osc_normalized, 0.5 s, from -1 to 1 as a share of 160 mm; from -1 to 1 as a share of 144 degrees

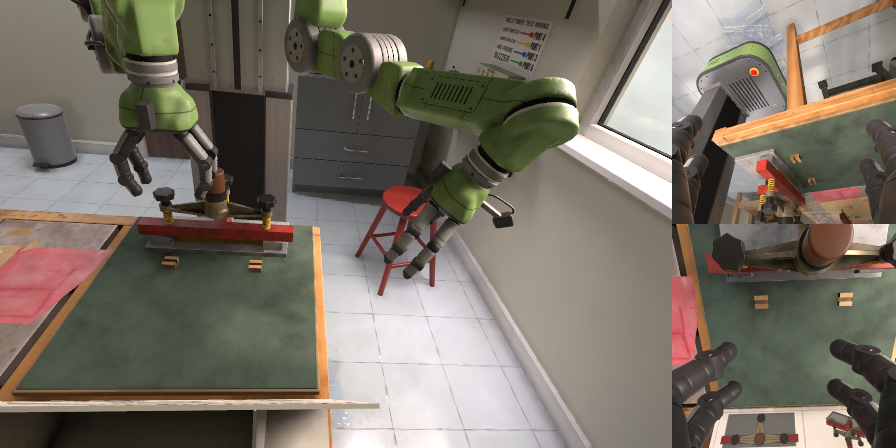R 377 -31 213, -1 1 -100, 1 100 1, 74, tips 18 -45 146, 18 45 146, -18 45 146, -18 -45 146. L 414 349 161, -18 -40 -90, 91 -41 0, 126, tips 19 74 146, 18 -74 147, -18 -74 146, -18 74 146. Base. Camera 872 153 487, -82 13 -55, 7 99 12

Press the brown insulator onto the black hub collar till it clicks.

[0.198, -0.162, 0.026, 0.000, 0.000, 0.000, -0.58, 0.000, -0.068, 0.000, 0.000, 0.071, 0.001, 0.000, 0.072, 0.001, 0.000, -0.072, 0.001, -0.001, -0.002, 0.001, 0.000, 0.000, 0.000, -1.00, 0.000, 0.000, 0.000, 0.000, 0.000, 0.000, 0.000, 0.000, 0.000, 0.000, 0.000, 0.000, 0.000, 0.000, 0.000]
